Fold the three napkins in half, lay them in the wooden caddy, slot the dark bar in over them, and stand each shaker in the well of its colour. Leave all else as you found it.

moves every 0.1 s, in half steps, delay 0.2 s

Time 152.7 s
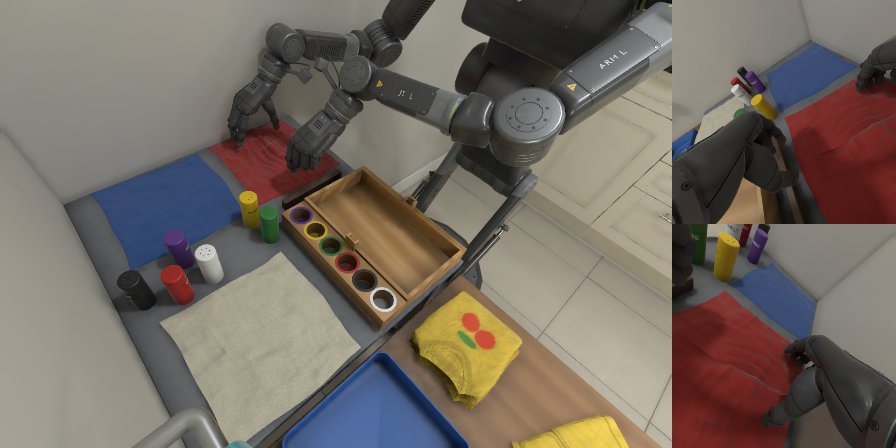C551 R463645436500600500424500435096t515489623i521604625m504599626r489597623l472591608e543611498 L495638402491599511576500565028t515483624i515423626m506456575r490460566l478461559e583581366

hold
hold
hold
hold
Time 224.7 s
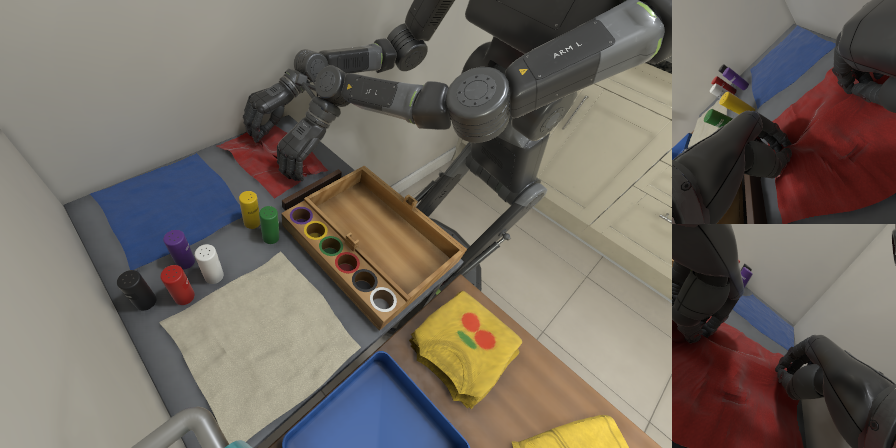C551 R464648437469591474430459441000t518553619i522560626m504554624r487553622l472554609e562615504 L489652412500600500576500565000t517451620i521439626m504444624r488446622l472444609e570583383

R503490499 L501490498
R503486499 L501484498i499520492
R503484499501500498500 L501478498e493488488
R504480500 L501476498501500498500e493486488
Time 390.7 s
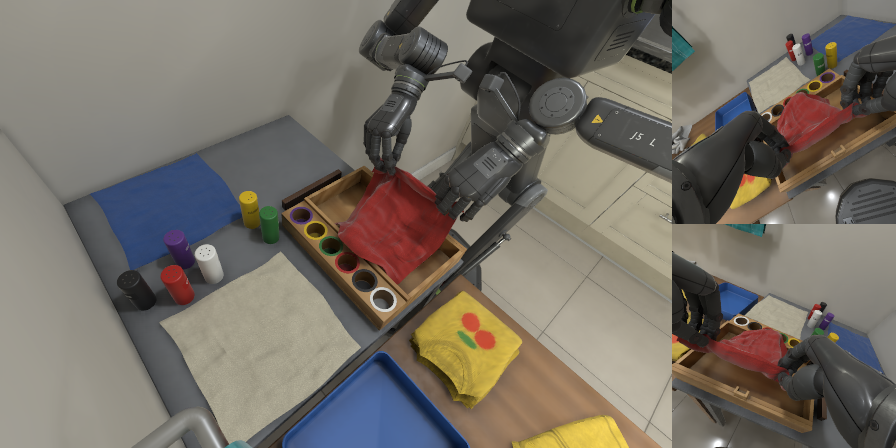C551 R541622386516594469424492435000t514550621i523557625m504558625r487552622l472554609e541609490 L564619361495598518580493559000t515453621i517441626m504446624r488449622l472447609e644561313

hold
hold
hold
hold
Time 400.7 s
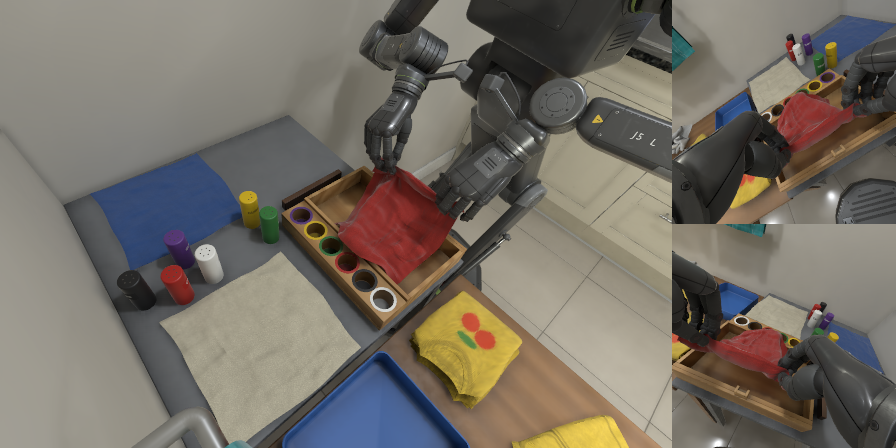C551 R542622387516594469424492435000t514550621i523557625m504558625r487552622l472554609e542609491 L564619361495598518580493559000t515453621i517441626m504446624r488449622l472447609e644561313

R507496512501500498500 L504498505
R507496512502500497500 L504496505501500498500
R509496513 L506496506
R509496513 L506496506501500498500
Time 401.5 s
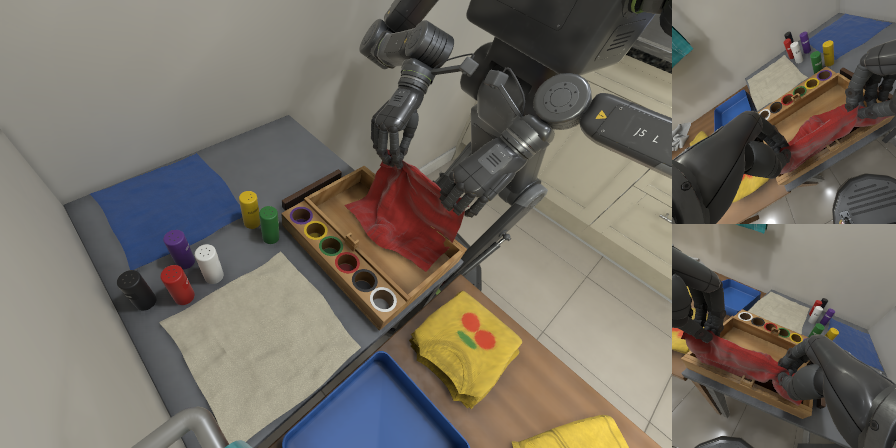C551 R546621390519594471424495435000t514550620i523557625m504558625r487552622l472554609e542609492 L566618363497598520580491559000t515453621i517441626m504446624r488449622l472447609e644561313

R502498508501500498500 L502498501
hold
hold
R498498503
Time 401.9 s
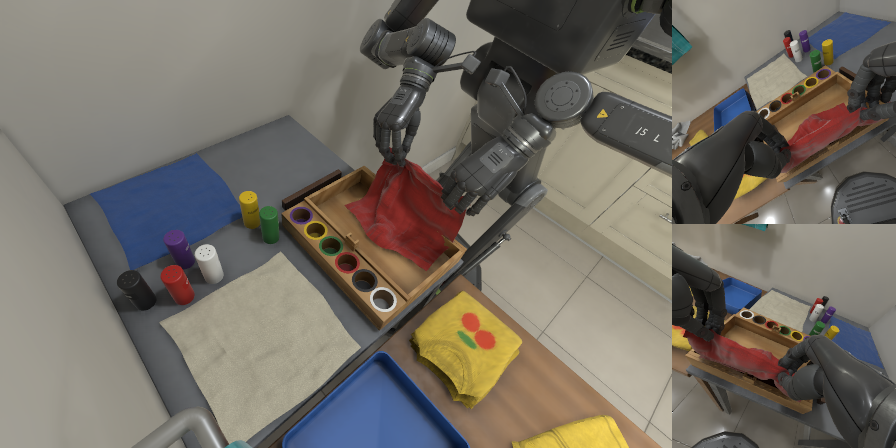C551 R547621392520594472424497435000t514550620i523557625m504558625r487552622l472554609e542609493 L567618364498598520580490559000t515453621i517441626m504446624r488449622l472447609e644561313

hold
hold
L500498500
hold
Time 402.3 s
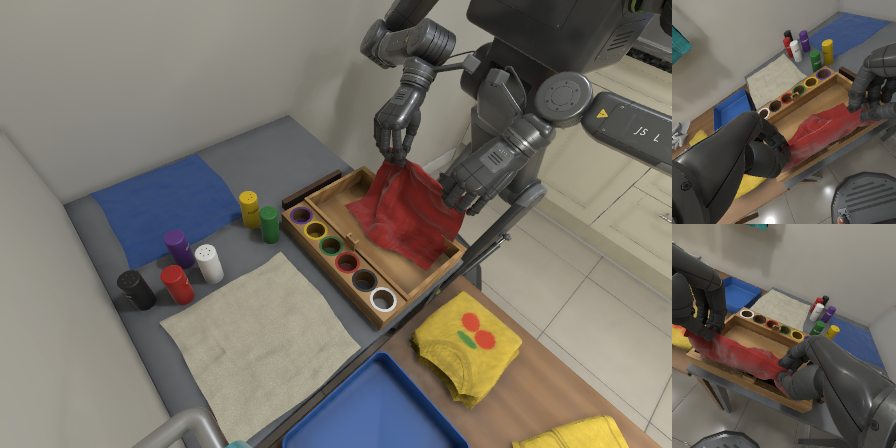C551 R547621392520594472424497435000t514550620i523557625m504558625r487552622l472554609e542609493 L567618364498598520580490559000t515453621i517441626m504446624r488449622l472447609e644561313

hold
R496498502
hold
hold
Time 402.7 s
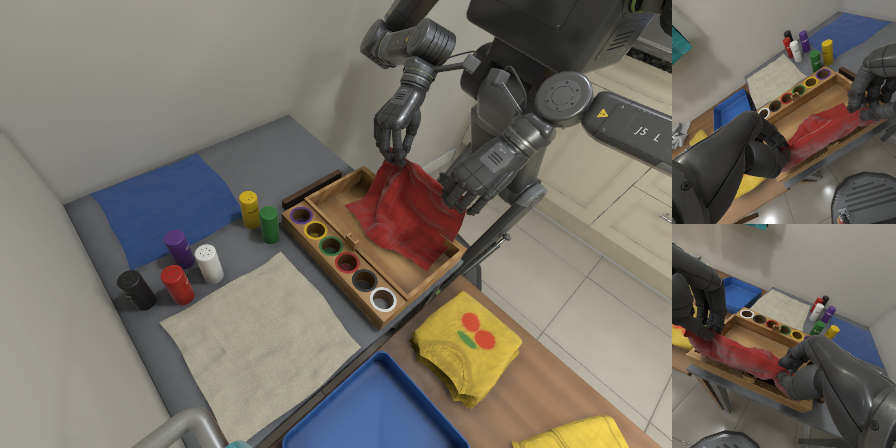C551 R547621392520594472424497435000t514550620i523557625m504558625r487552622l472554609e542609493 L567618364498598520580490559000t515453621i517441626m504446624r488449622l472447609e644561313

hold
hold
hold
hold
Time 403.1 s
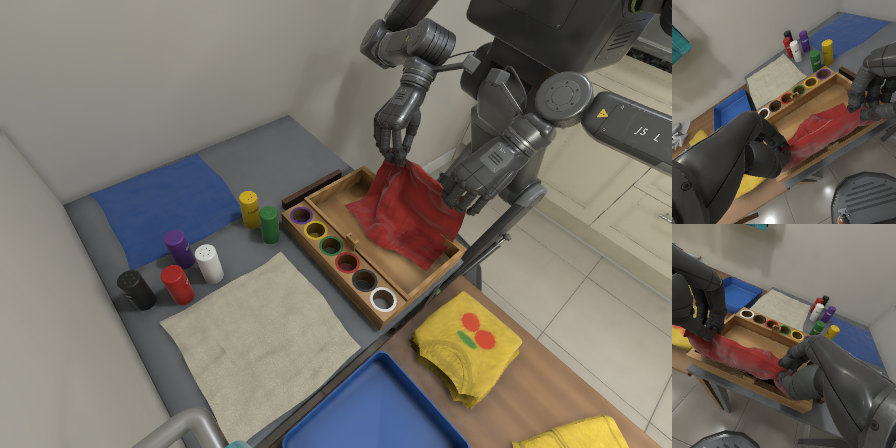C551 R547621392520594472424497435000t514550620i523557625m504558625r487552622l472554609e542609493 L567618364498598520580490559000t515453621i517441626m504446624r488449622l472447609e644561313

hold
hold
hold
hold
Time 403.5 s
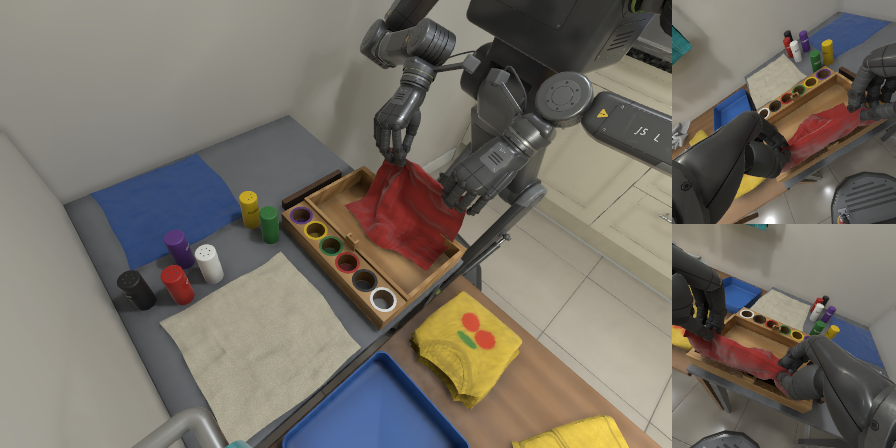C551 R547621392520594472424497435000t514550620i523557625m504558625r487552622l472554609e542609493 L567618364498598520580490559000t515453621i517441626m504446624r488449622l472447609e644561313

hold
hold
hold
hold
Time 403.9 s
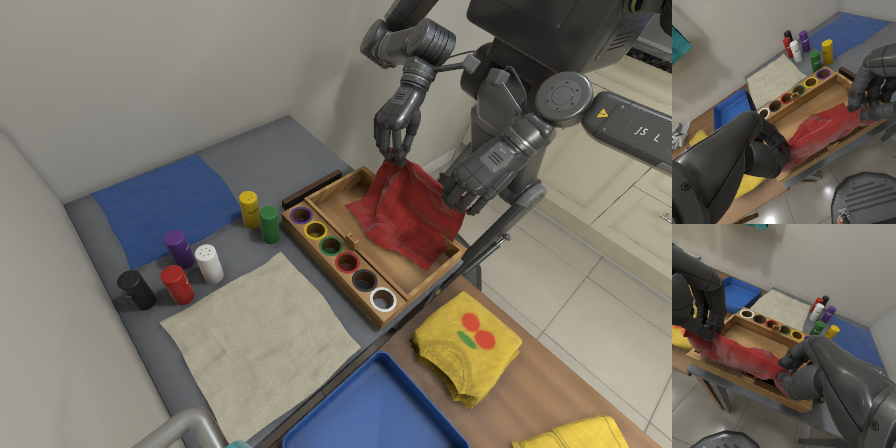C551 R547621392520594472424497435000t514550620i523557625m504558625r487552622l472554609e542609493 L567618364498598520580490559000t515453621i517441626m504446624r488449622l472447609e644561313

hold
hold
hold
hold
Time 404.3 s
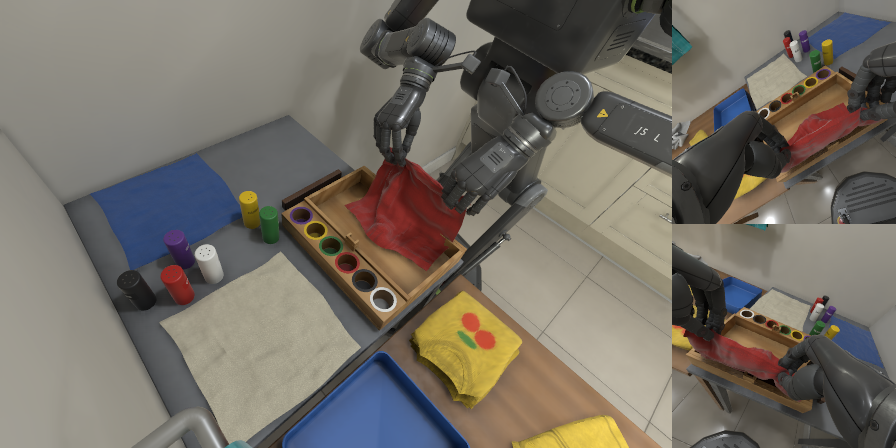C551 R547621392520594472424497435000t514550620i523557625m504558625r487552622l472554609e542609493 L567618364498598520580490559000t515453621i517441626m504446624r488449622l472447609e644561313

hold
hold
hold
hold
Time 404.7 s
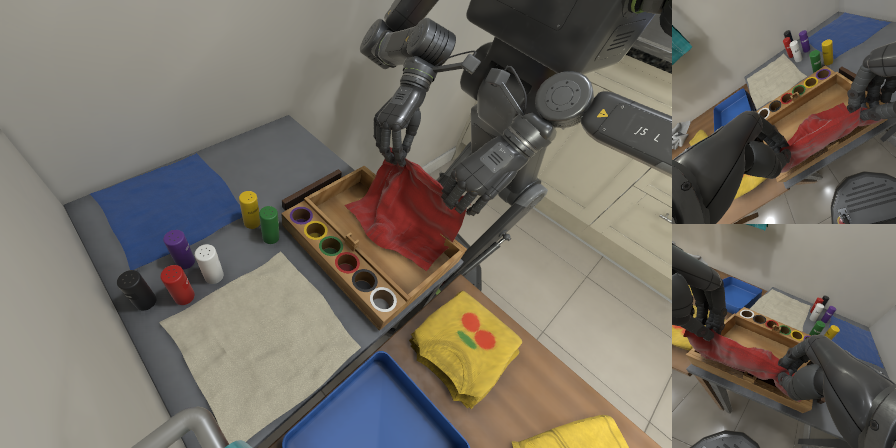C551 R547621392520594472424497435000t514550620i523557625m504558625r487552622l472554609e542609493 L567618364498598520580490559000t515453621i517441626m504446624r488449622l472447609e644561313

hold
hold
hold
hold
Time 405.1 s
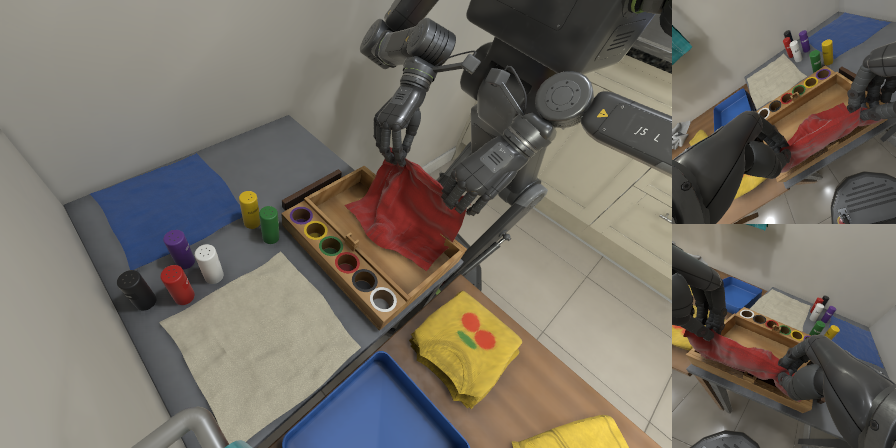C551 R547621392520594472424497435000t514550620i523557625m504558625r487552622l472554609e542609493 L567618364498598520580490559000t515453621i517441626m504446624r488449622l472447609e644561313

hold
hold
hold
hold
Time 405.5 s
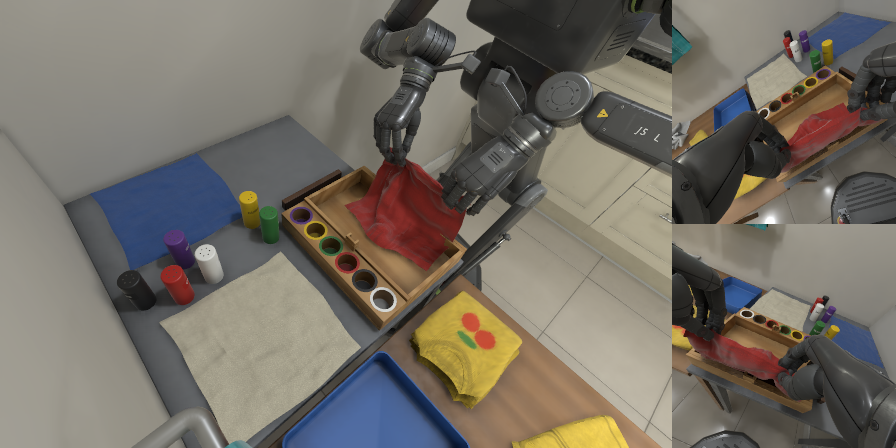C551 R547621392520594472424497435000t514550620i523557625m504558625r487552622l472554609e542609493 L567618364498598520580490559000t515453621i517441626m504446624r488449622l472447609e644561313

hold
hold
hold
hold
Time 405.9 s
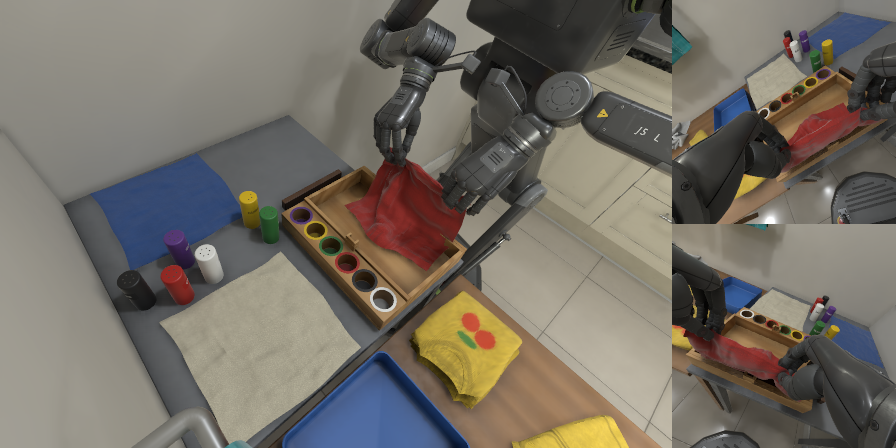C551 R547621392520594472424497435000t514550620i523557625m504558625r487552622l472554609e542609493 L567618364498598520580490559000t515453621i517441626m504446624r488449622l472447609e644561313

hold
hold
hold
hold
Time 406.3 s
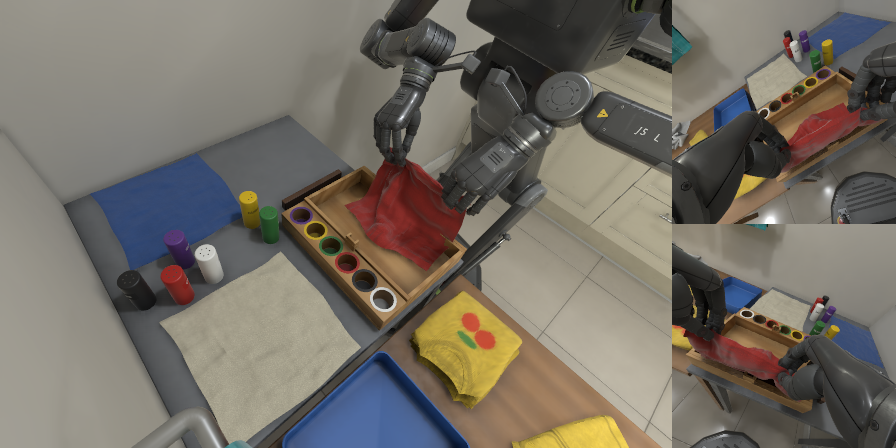C551 R547621392520594472424497435000t514550620i523557625m504558625r487552622l472554609e542609493 L567618364498598520580490559000t515453621i517441626m504446624r488449622l472447609e644561313

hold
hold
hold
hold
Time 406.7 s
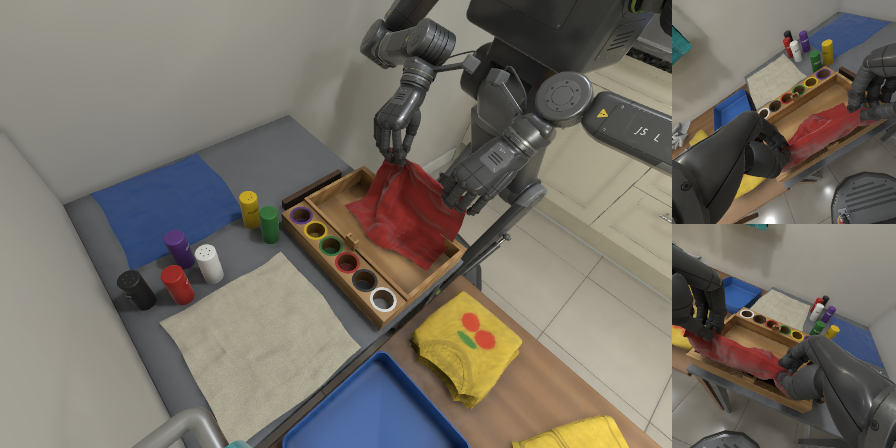C551 R547621392520594472424497435000t514550620i523557625m504558625r487552622l472554609e542609493 L567618364498598520580490559000t515453621i517441626m504446624r488449622l472447609e644561313

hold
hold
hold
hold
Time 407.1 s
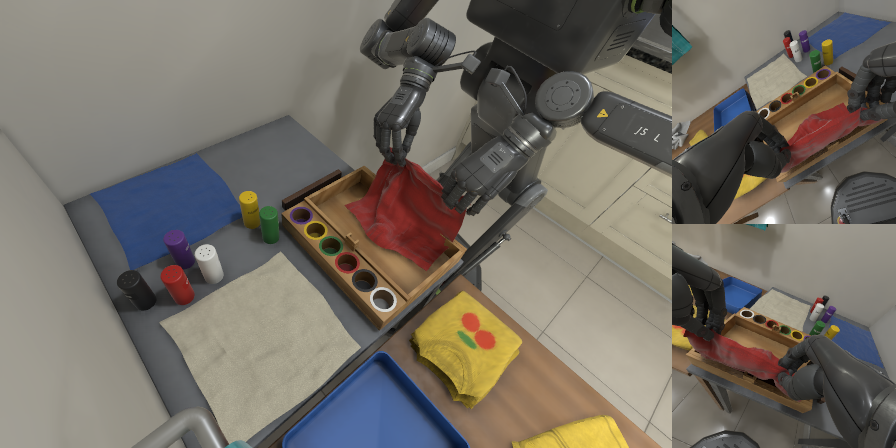C551 R547621392520594472424497435000t514550620i523557625m504558625r487552622l472554609e542609493 L567618364498598520580490559000t515453621i517441626m504446624r488449622l472447609e644561313

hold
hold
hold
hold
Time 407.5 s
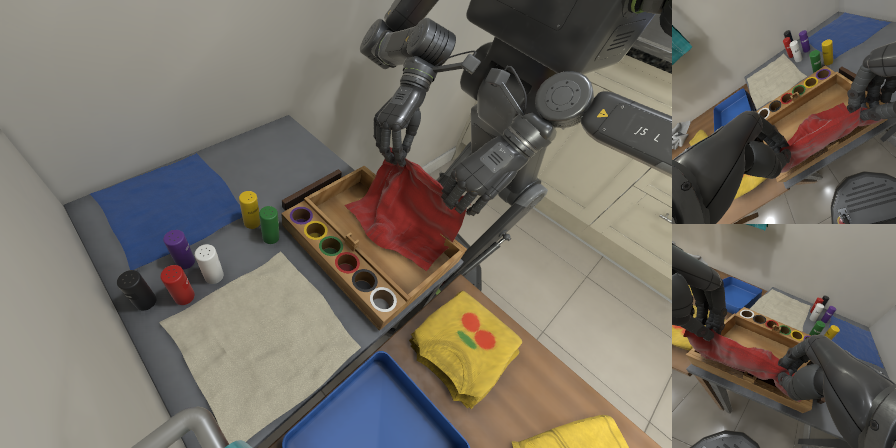C551 R547621392520594472424497435000t514550620i523557625m504558625r487552622l472554609e542609493 L567618364498598520580490559000t515453621i517441626m504446624r488449622l472447609e644561313

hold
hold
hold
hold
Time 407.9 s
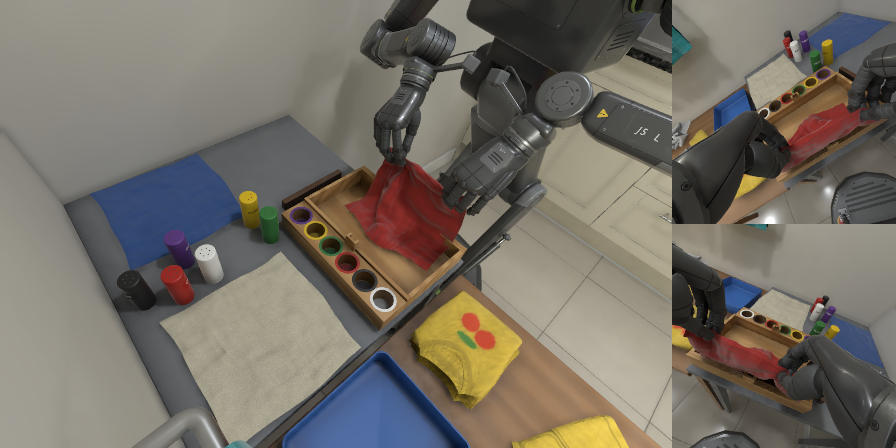C551 R547621392520594472424497435000t514550620i523557625m504558625r487552622l472554609e542609493 L567618364498598520580490559000t515453621i517441626m504446624r488449622l472447609e644561313

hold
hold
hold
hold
